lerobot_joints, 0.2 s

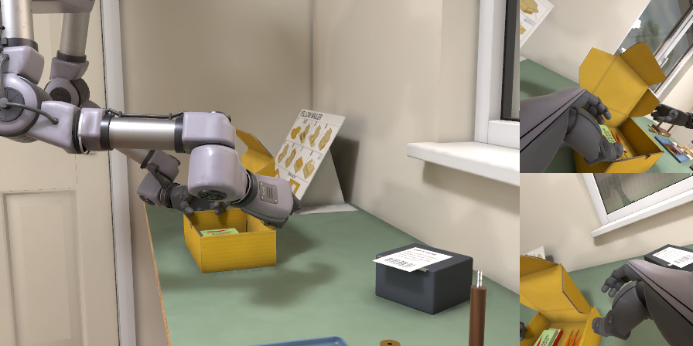R joints -3 14 90 75 -59 -8, 437 -158 939, -12 83 -54, 99 15 0, 45, tips 15 17 124, 23 77 126, 5 77 125, -11 40 66, -27 38 59. L joints -21 9 77 125 -49 -57, 301 95 879, 22 -94 -25, -97 -18 -16, 44, tips 19 -17 125, 23 -76 125, 5 -76 125, -11 -40 66, -27 -37 60. Torso joints 725. Base. Camera 431 -1254 1180, 0 99 -16, 100 0 -1
{"right_j1.pos": -2.7, "right_j2.pos": 14.0, "right_j3.pos": 89.7, "right_j4.pos": 75.4, "right_j5.pos": -58.9, "right_j6.pos": -8.1, "right_grip.pos": 47, "right_thumb_x.pos": 15.0, "right_thumb_y.pos": 16.7, "right_thumb_z.pos": 124.2, "right_index_x.pos": 23.2, "right_index_y.pos": 76.7, "right_index_z.pos": 125.9, "right_middle_x.pos": 5.0, "right_middle_y.pos": 77.1, "right_middle_z.pos": 125.5, "right_ring_x.pos": -11.3, "right_ring_y.pos": 39.7, "right_ring_z.pos": 66.0, "right_little_x.pos": -27.1, "right_little_y.pos": 37.8, "right_little_z.pos": 59.0, "left_j1.pos": -20.8, "left_j2.pos": 8.9, "left_j3.pos": 76.9, "left_j4.pos": 125.5, "left_j5.pos": -48.6, "left_j6.pos": -57.1, "left_grip.pos": 46, "left_thumb_x.pos": 19.5, "left_thumb_y.pos": -17.3, "left_thumb_z.pos": 124.5, "left_index_x.pos": 23.1, "left_index_y.pos": -76.4, "left_index_z.pos": 125.4, "left_middle_x.pos": 5.0, "left_middle_y.pos": -76.2, "left_middle_z.pos": 125.1, "left_ring_x.pos": -11.3, "left_ring_y.pos": -40.1, "left_ring_z.pos": 65.8, "left_little_x.pos": -27.0, "left_little_y.pos": -37.4, "left_little_z.pos": 59.9, "t1.pos": 725.2, "forward.pos": 0.0, "left.pos": 0.0, "turn_left.pos": 0.0}

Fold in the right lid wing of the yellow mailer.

{"right_j1.pos": 6.0, "right_j2.pos": 14.3, "right_j3.pos": 78.8, "right_j4.pos": 78.9, "right_j5.pos": -68.9, "right_j6.pos": -16.0, "right_grip.pos": 47, "right_thumb_x.pos": 15.1, "right_thumb_y.pos": 17.3, "right_thumb_z.pos": 124.3, "right_index_x.pos": 23.1, "right_index_y.pos": 76.1, "right_index_z.pos": 125.5, "right_middle_x.pos": 5.0, "right_middle_y.pos": 77.1, "right_middle_z.pos": 125.4, "right_ring_x.pos": -11.4, "right_ring_y.pos": 39.6, "right_ring_z.pos": 65.3, "right_little_x.pos": -27.2, "right_little_y.pos": 37.9, "right_little_z.pos": 58.7, "left_j1.pos": -20.0, "left_j2.pos": 8.7, "left_j3.pos": 73.7, "left_j4.pos": 126.9, "left_j5.pos": -50.0, "left_j6.pos": -60.3, "left_grip.pos": 50, "left_thumb_x.pos": 0.8, "left_thumb_y.pos": -12.0, "left_thumb_z.pos": 122.5, "left_index_x.pos": 23.1, "left_index_y.pos": -76.6, "left_index_z.pos": 125.4, "left_middle_x.pos": 5.0, "left_middle_y.pos": -74.4, "left_middle_z.pos": 125.4, "left_ring_x.pos": -11.3, "left_ring_y.pos": -39.3, "left_ring_z.pos": 65.8, "left_little_x.pos": -27.0, "left_little_y.pos": -37.9, "left_little_z.pos": 59.7, "t1.pos": 724.1, "forward.pos": -0.1, "left.pos": -0.2, "turn_left.pos": 0.0}
